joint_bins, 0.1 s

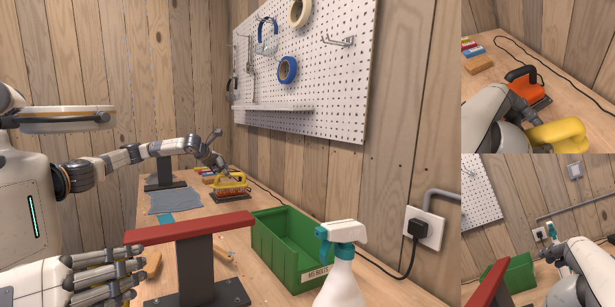R joints 37 32 -11 112 -91 61 -148, 450 -32 1127, -12 91 -41, 89 27 35, 96, tips 15 -12 123, 21 106 124, 4 106 125, -13 107 122, -28 104 102. L joints 85 109 -75 101 -133 79 -60, 320 647 1059, 55 24 -80, 40 -92 0, 11, tips 15 -29 124, 15 -65 125, 7 -45 64, -10 -42 57, -22 -41 52. Torso joints 552. Camera 745 -219 1342, -42 88 -20, 90 43 -2

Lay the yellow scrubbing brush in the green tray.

128 128 128 128 128 128 128 255 128 128 128 128 128 128 128 128 128 128 128 128 128 128 128 129 120 139 125 132 133 116 0 128 127 128 128 129 128 128 128 128 128 128 128 128 128 128 128
